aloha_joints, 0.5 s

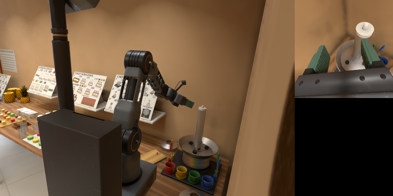R joints -1 14 114 -89 51 -65, 553 -138 402, 50 -77 -41, -81 -58 9, 67. Torso joints 580. Base. Camera -481 -359 727, 86 42 -28, 44 -90 4
[-0.016, 0.252, 1.986, -1.545, 0.885, -1.132, 0.72, 0.580, 0.000, 0.000, 0.000]

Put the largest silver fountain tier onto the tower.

[-0.335, 0.351, 2.079, -1.702, 1.075, -0.894, 0.77, 0.580, 0.000, 0.000, 0.000]
